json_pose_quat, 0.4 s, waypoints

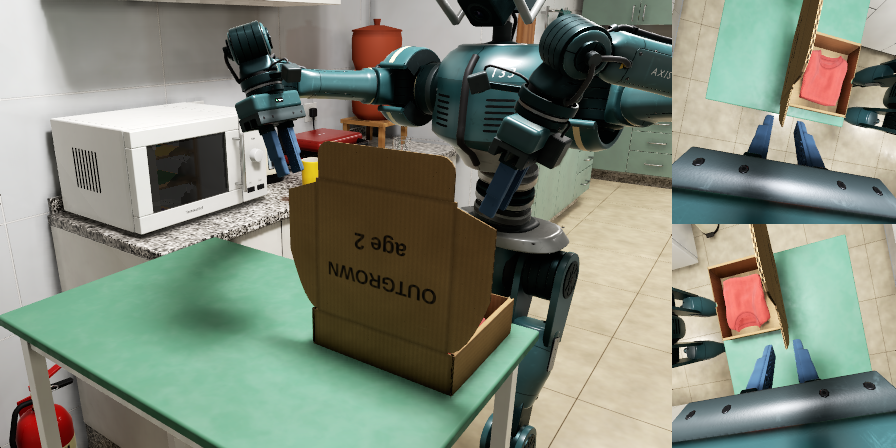R 537 -86 314, -5 37 -93, 99 15 0, 26. L 491 268 315, 4 -36 -93, -99 -13 0, 30. Base. Camera 1154 627 528, -68 -66 -32, -70 71 0
{"right": {"position": [0.537, -0.086, 0.314], "rotation": [0.143, -0.641, -0.744, -0.124], "gripper": 0.026}, "left": {"position": [0.491, 0.268, 0.315], "rotation": [0.123, 0.739, -0.648, 0.138], "gripper": 0.030}, "base": [0.000, 0.000, 0.000]}

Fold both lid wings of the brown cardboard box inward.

{"right": {"position": [0.536, -0.077, 0.292], "rotation": [0.143, -0.644, -0.742, -0.123], "gripper": 0.022}, "left": {"position": [0.492, 0.259, 0.291], "rotation": [0.124, 0.739, -0.648, 0.137], "gripper": 0.022}}
